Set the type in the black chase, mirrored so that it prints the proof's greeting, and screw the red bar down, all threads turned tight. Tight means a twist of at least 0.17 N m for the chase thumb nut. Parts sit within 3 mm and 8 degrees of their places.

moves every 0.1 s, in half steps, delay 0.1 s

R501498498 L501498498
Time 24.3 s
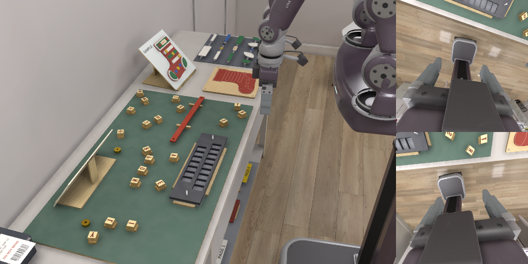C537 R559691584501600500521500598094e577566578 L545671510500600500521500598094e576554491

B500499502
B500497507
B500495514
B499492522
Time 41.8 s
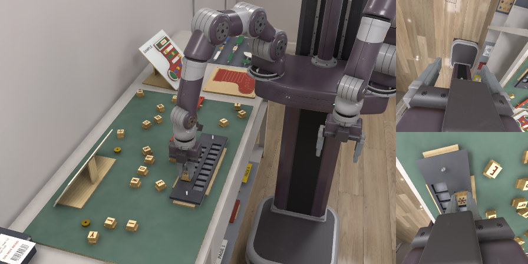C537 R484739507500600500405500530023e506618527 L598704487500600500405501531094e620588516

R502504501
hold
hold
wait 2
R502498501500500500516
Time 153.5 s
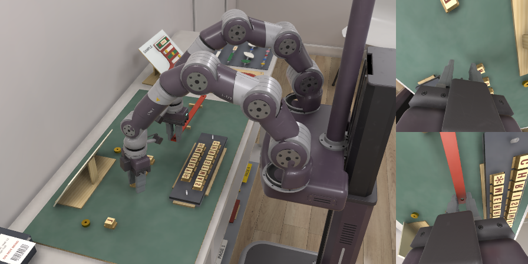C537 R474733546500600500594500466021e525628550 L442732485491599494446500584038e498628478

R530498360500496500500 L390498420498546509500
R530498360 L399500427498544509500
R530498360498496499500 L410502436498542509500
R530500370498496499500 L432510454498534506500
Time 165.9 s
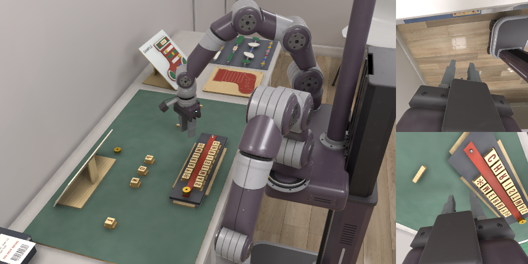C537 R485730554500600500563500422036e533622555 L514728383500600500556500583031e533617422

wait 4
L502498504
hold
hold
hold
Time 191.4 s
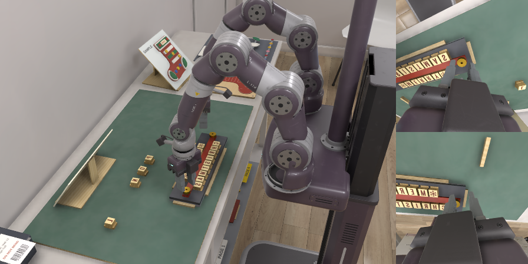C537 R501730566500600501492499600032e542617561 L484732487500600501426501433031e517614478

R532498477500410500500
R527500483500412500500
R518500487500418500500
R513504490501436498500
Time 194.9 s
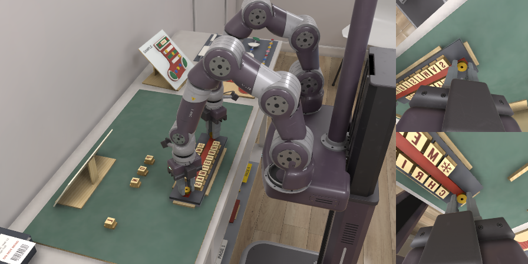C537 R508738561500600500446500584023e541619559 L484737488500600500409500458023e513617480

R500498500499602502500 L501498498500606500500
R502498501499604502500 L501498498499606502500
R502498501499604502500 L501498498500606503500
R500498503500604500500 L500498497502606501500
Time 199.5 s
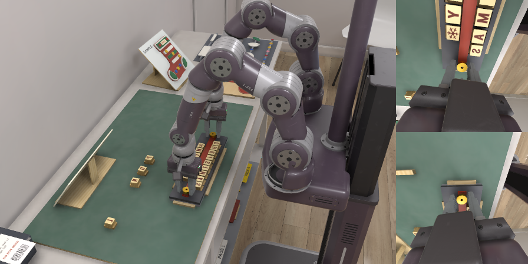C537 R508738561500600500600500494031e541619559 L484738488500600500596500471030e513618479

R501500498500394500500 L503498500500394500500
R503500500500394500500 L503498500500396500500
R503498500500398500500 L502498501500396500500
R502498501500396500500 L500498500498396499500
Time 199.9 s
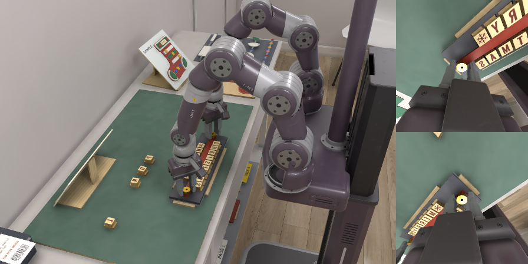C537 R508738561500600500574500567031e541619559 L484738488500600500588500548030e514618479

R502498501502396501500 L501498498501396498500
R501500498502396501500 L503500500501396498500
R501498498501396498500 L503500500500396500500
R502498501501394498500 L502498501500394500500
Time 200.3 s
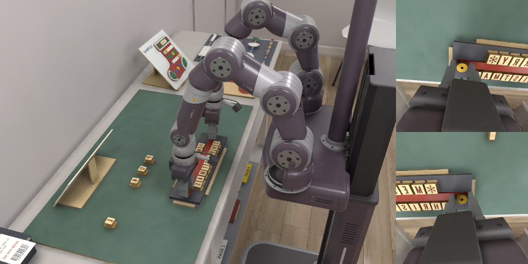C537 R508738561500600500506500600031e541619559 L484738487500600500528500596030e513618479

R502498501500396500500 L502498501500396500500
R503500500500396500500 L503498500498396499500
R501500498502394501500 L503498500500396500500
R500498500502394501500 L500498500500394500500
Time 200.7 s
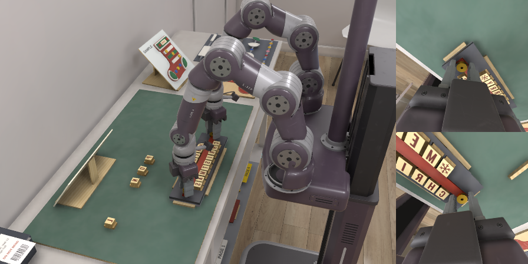C537 R508738561500600500434500575031e541619559 L484738488500600500453500588030e513618479

R503498500501394498500 L501498498500394500500
R503498500501396498500 L503500500500396500500
R500498500500396500500 L503500500500394500500
R500498500500396500500 L502498501500396500500
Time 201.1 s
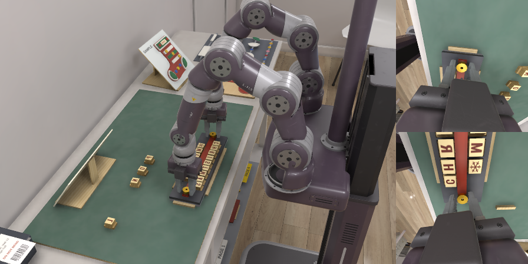C537 R508738561501600500400501505031e540619559 L484738488500600500404500528030e513618479

R503498500502396501500 L500498500500396500500
R503498500502396501500 L501498498500396500500
R503498500500400500500 L503498500500400500500
R502500501500430500500 L502498501500430500500
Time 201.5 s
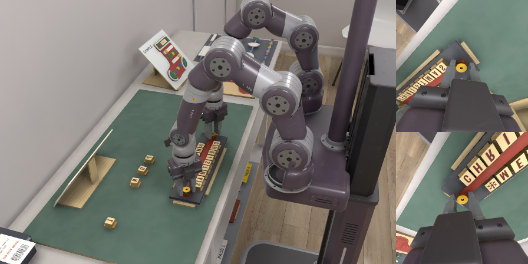C537 R508738561500600500425500433031e541619559 L484738487500600500412500452030e513618479

R502500501500472500500 L502498501500472500500
hold
R501498498500500500490 L501498498500500500490
hold
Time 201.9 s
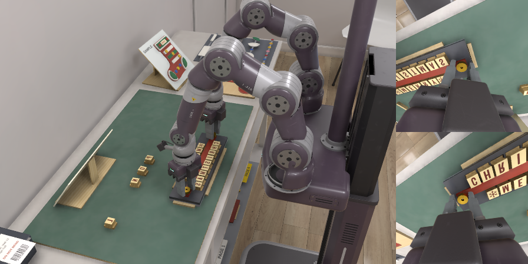C537 R508738561501600500442500419031e540619559 L484738488500600500425500434030e513618479

hold
hold
R502498501500504500500 L501498498500504500500
R502498501500536500500 L501498498500536500500
R502498501500578500500 L501500498502578501497
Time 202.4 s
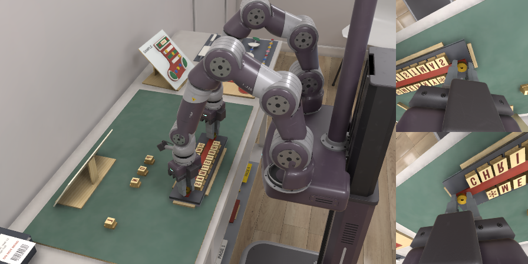C537 R508738561501600500438500421023e540619559 L484738488500600500422500437023e513618479

R502498501500600500500 L501500498502600501500
R502498501499606502500 L501500498499606502500
R502498501499608502500 L501500498499608502500
R502498501500608500497 L501500498502606501500
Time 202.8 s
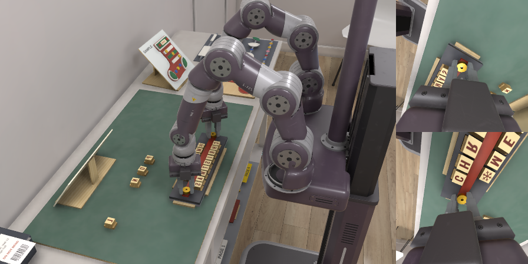C537 R508738561500600500400500491023e540619559 L484738488500600500401500515023e513618479

R502498501500606500500 L501500498502606501500
R502498501500606500500 L501500498499606502500
R502498501500606500500 L501500498499606502500
R502498501500606500500 L501500498499604502500
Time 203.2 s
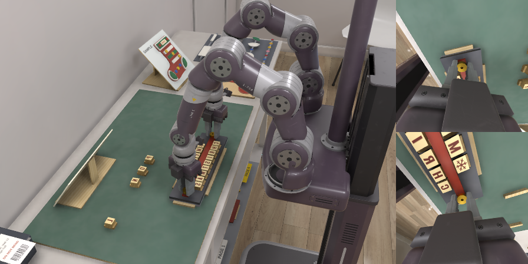C537 R508738561500600500418500557023e540619559 L484738488500600500433500574023e513618479

R502498501499606502500 L501500498502604501500
R502498501499608502500 L501500498502606501500
R502498501500606500500 L501500498499604502500
R502498501500608500500 L501500498499606502500
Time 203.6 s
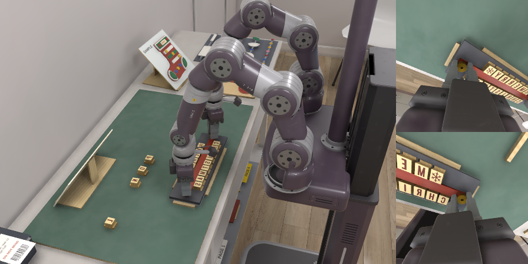C537 R508738561500600500492500600023e540619559 L484738488500600500515500599023e513618479

R502498501500606500500 L501500498499604502500
R502498501499606502500 L501500498499606502500
R502498501499606502500 L501500498502606501500
R502498501500606500500 L501500498502604501500
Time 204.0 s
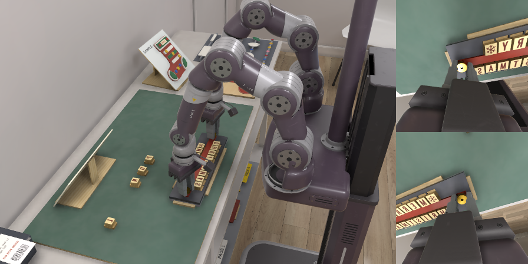C537 R508738561500600500557500582023e540619559 L484738488500600500575499567023e513618479

R502498501500606500500 L501500498499604502500
R502498501499606502500 L501500498499604502500
R502498501499608502500 L501500498499606502500
R502500501499606502500 L501500498500606503500
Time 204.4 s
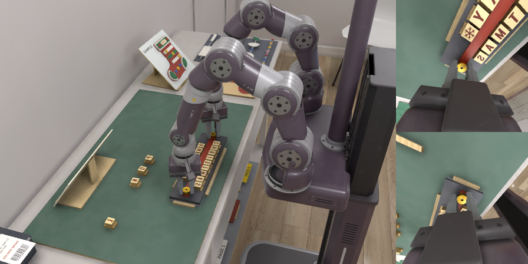C537 R508738561500600500598500518023e540619559 L484738488501600500600499495023e513618479

R502500501500606500500 L501500498500606503500
R502500501500608500500 L501500498500606503500
R502500501500608500500 L501500498499606502500
R502500501500606503500 L501500498499606502500
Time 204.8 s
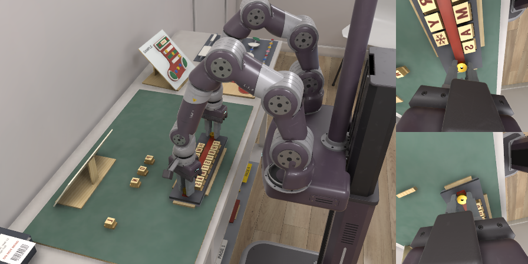C537 R508738561501600500582499443023e540619559 L484738488500600500567500426023e514618479

R502500501500606503500 L501500498500606500500
R502500501500604500500 L501500498502602501500
R503500500500572500500 L501500498502568501500
L501500498499526502500
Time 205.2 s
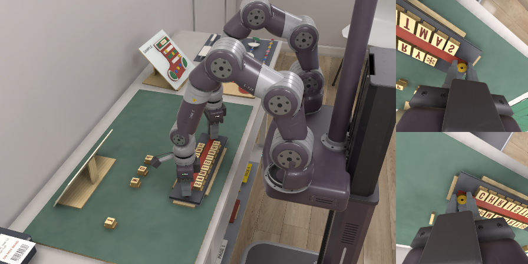C537 R508738561501600500521500402023e540619559 L484738488500600500498500400023e514618479

R502500501500506500500 L501500498499506502500
hold
hold
R503498500 L503498500500500500500
hold
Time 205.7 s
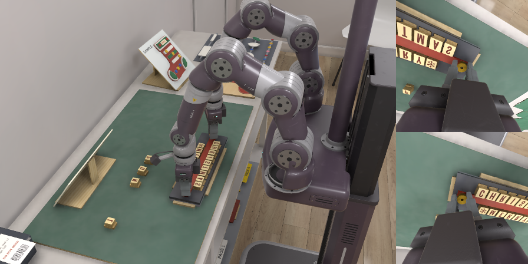C537 R508738561501600500515500401023e540619559 L484738488500600500492500400023e514618479

hold
hold
R503498500500500500508 L501498498500500500508
hold
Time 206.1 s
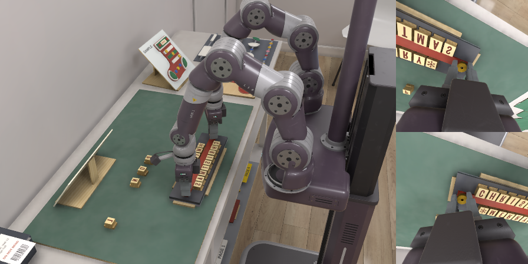C537 R508738561501600500515500401023e540619559 L484738488500600500492500400023e514618479

hold
R500500500500472500500 L502500501500470500500
R502500501500430500500 L502500501500428500500
R502498501500402500500 L500498500500402500500
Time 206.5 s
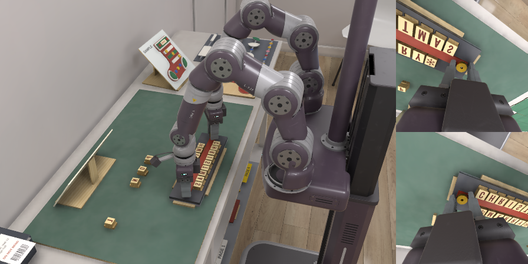C537 R508738561501600500530500404031e540619559 L484738488500600500508500400031e514618479

R502498501502396501500 L501498498500396500500
R503498500502394501500 L503498500500394500500
R501498498500396500500 L502498501498396499500
R500500500501396498500 L502498501498396499500
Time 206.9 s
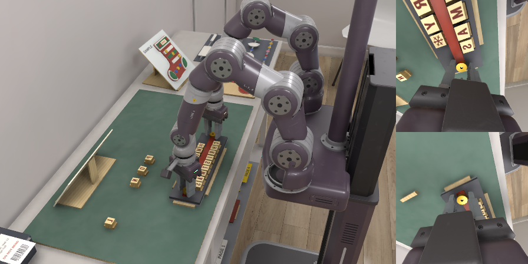C537 R508738561500600500588500452031e541619559 L484738487500600500575500434031e514618479

R502500501501394498500 L503500500500394500500
R503498500500396500500 L503500500500396500500
R501498498500396500500 L501498498500396500500
R500498500500394500500 L500498500500394500500
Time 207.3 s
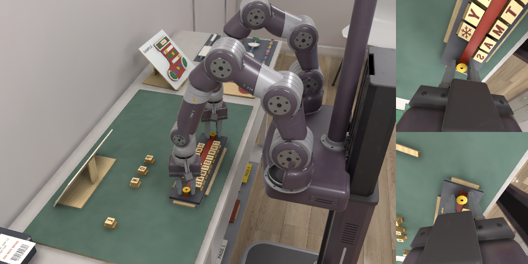C537 R508738561500600500596500529031e540619559 L484738488500600500600500507031e514618479

R502498501500396500500 L500498500500396500500
R503498500500396500500 L502498501501396498500
R503498500503396500500 L503498500501396498500
R503500500503396500500 L503498500498396499500
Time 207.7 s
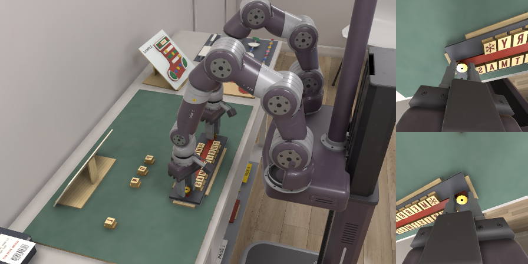C537 R508738561500600500547500588031e540619559 L484738488500600501566500575031e514618479

R503500500500396500500 L503498500498396499500
R502498501500394500500 L502500501500394500500
R502498501501396498500 L503500500500396500500
R501498498501396498500 L503498500500398500500
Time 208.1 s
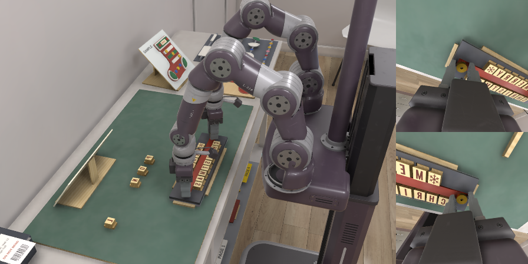C537 R508738561500600500471500596031e540619559 L484738488500600500493500600031e513618479

R501500498500394500500 L501498498500396500500
R503500500500396500500 L500498500500394500500
R503498500502396501500 L502498501500394500500
R502498501502394501500 L502498501500394500500
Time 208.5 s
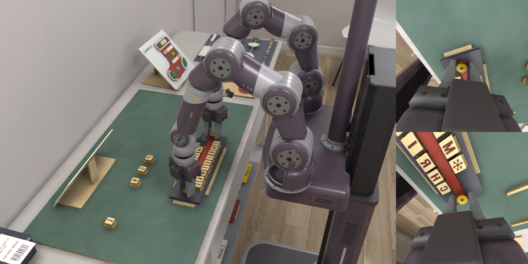C537 R508738561500600500412500548031e540619559 L484738488500600500425500566031e513618479

R503498500501394498500 L503498500500396500500
R503498500501396498500 L501498498500396500500
R500498500500396500500 L501498498500396500500
R500500500500396500500 L503500500500396500500
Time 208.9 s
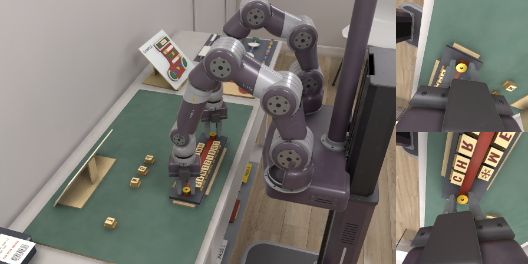C537 R508738561501600500404501471031e540619559 L484738488500600500400500493031e513618479

R503500500502396501500 L503500500500396500500
R503498500502424501500 L502498501500424500500
R503498500500464500500 L502498501500464500500
L503498500500492500500
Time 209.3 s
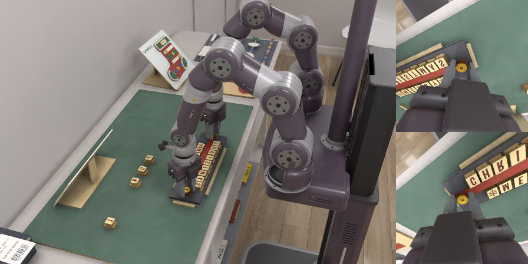C537 R508738561500600500440501420031e540619559 L484738488500600500424500436031e513618479

R500498500500500500490 L501498498500500500490
hold
hold
R503498500500528500500 L500498500500528500500
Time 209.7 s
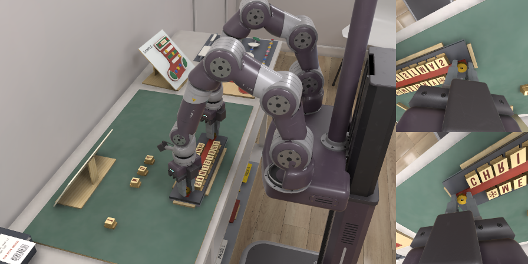C537 R508738561501600500441501419023e540619559 L484738488500600500424500435023e513618479

R503498500499570502500 L500498500500570500497
R503498500499596502500 L500498500502596501500
R503498500500604500497 L500498500502606501500
R503498500500604500500 L500498500500604503500
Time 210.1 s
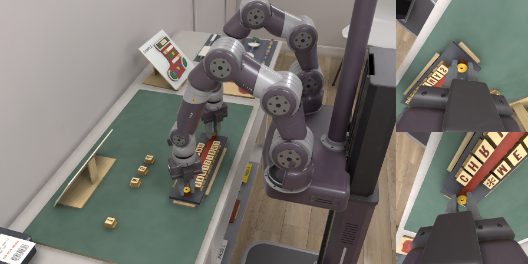C537 R508738561500600500408500461023e540619559 L484738488500600500402501482023e513618479

R502500501499604502500 L500498500500604503500
R502500501499606502500 L500500500502606501500
R502500501499606502500 L500500500500606500500
R502500501498604499500 L500500500499604502500
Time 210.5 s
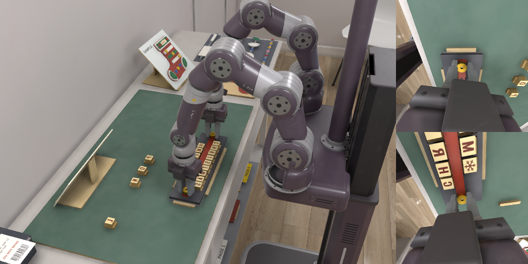C537 R508738561500600500407500537023e540619559 L484738488500600501418500557023e513618479

R502500501498604499500 L501500498500604503500
R502500501499606502500 L503500500502604501500
R502500501499606502500 L503500500500604500500
R502500501500604500500 L503500500499604502500
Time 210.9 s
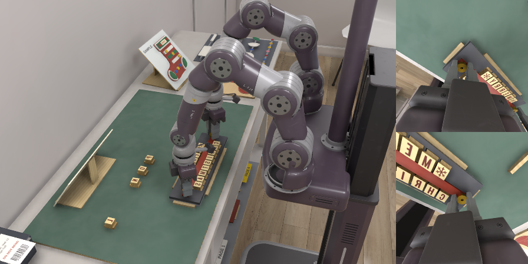C537 R508739561500600500461500592023e540619559 L484738488500600501482500598023e513618479

R502500501500604500500 L501500498499604502500
R502500501499604502500 L501500498500606500500
R502500501499606502500 L501500498500606500500
R502500501500606500500 L501500498500606500500
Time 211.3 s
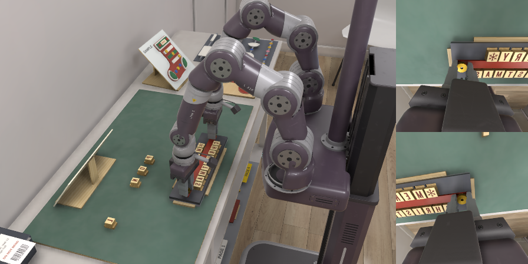C537 R508739561500600500537500593023e540619559 L484738488500600500557499582023e513618479

R502500501500604500500 L501500498499604502500
R502500501500604500500 L501500498500604503500
R502500501499604502500 L501500498502604501500
R502500501499606502500 L501500498500606500500
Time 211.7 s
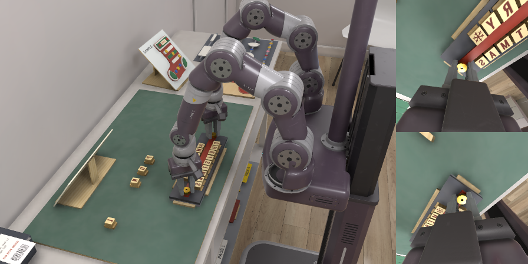C537 R508739561501600500592499540023e540619559 L484738488500600501598500518023e514618479

R502500501500606500500 L501500498499606502500
R502500501500604500500 L501500498499604502500
R502500501500604500500 L501500498500604503500
R502500501499606502500 L501500498502606501500
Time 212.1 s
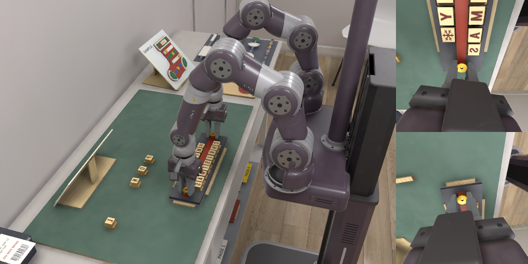C537 R508739561501600500593499463023e540619559 L484738488500600500582500443023e514619479

R503500500499604502500 L501500498499604502500
R503500500500604500500 L501500498499604502500
R503500500500604500500 L501500498502604501500
R503500500500578500500 L500500500502578501500
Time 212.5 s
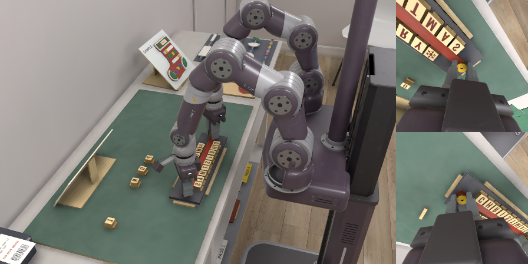C537 R508739561500600500540500409023e540619559 L484738488500600500519500402023e514619479

R503500500500538500500 L500500500499536502500
L500500500499508502500
hold
R503500500500498500508 L500500500502498501508
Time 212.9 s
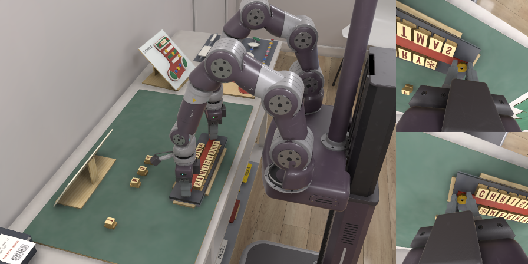C537 R508739561500600500515500401023e540619559 L484738488500600500492500400023e514619479

hold
R502498501
R502498501500472500500 L503498500500472500500
R500498500500430500500 L503498500500430500500
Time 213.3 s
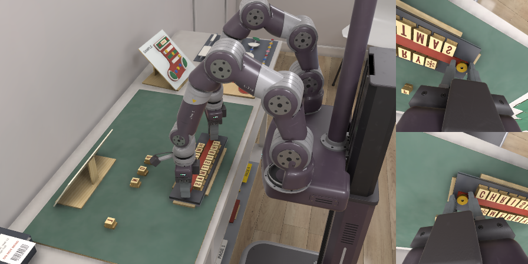C537 R508739561501600500518500402031e540619559 L484739488500600500495500400031e514619479

R500498500502404501500 L503498500498404499500
R503498500502396501500 L501498498498396499500
R503498500501394498500 L501498498500396500500
R501498498501396498500 L503498500500396500500
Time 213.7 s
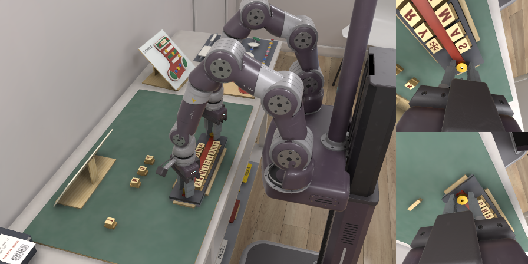C537 R508739561500600501577500436031e540619559 L484738487500600500561500421031e513619479

R501498498500396500500 L502498501500394500500
R502500501500396500500 L502498501500394500500
R502500501500396500500 L503498500500396500500
R503498500501394498500 L500498500498394499500
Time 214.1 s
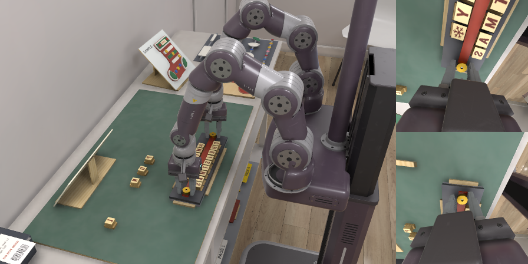C537 R508739561500600501600500509031e540619559 L484738488500600500599500488031e514618479

R503498500501396498500 L500498500498396499500
R503500500500394500500 L502500501500394500500
R503500500500394500500 L503500500500394500500
R502498501501394498500 L503498500500394500500
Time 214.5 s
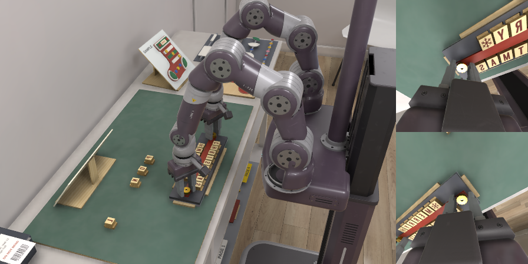C537 R508739561500600500564500577031e540619559 L484739488500600500579500561031e513618479

R500498500501396498500 L501498498500396500500
R501498498500396500500 L500498500500396500500
R503498500500396500500 L502498501500396500500
R502498501502396501500 L503498500500396500500
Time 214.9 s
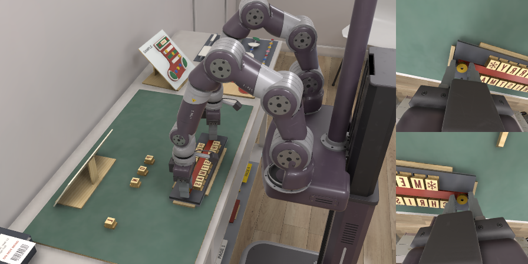C537 R508739561500600500491500600031e539619559 L484738488500600500513500599031e513618479

R502498501502394501500 L503498500500394500500
R501498498500396500500 L502498501500396500500
R501500498501396498500 L502498501500396500500
R502500501501394498500 L501500498500394500500
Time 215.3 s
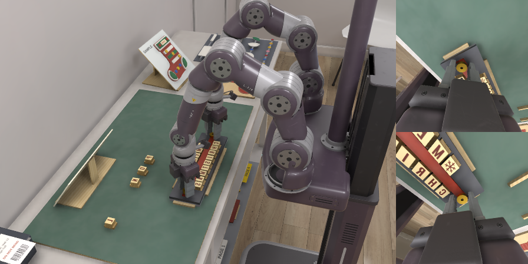C537 R508739561500600500423500564031e540619559 L484738488500600500439500579031e513618480

R502498501500394500500 L501500498500394500500
R503498500500396500500 L503498500500396500500
R503498500502396501500 L503498500500396500500
R503498500502394501500 L503498500500396500500
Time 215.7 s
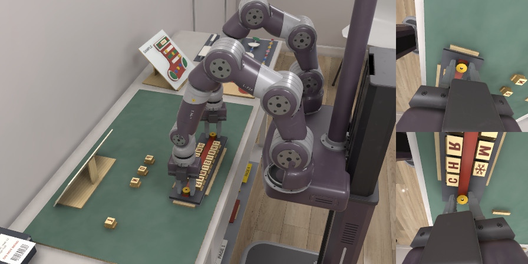C537 R508739561501600500400501491031e539619559 L484738488500600500401500513031e513618479

R501498498500394500500 L500498500500394500500
R500498500500396500500 L500498500500396500500
R502500501500424500500 L502498501500424500500
R503500500500464500500 L503498500500464500500
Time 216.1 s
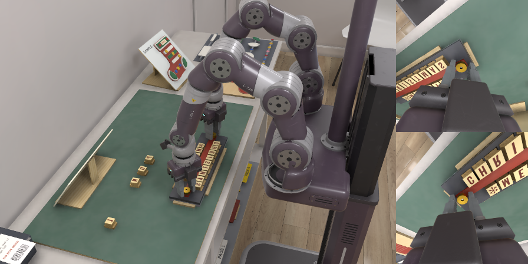C537 R508739561500600500435500424031e539619559 L484738488500600500419500441031e513618479

hold
R500498500502500501488 L503500500500500500488
hold
R503498500
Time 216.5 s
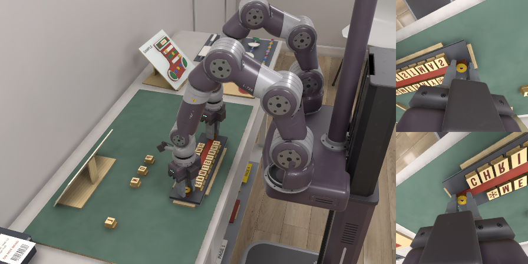C537 R508739561500600500441500419023e539619559 L484738488501600500425501434022e513618479

L500498500
R503498500500502500495
R503498500500528500500 L500498500499528502495
R503498500500570500500 L500498500500570503500
R503498500499596502500 L500498500500596503500
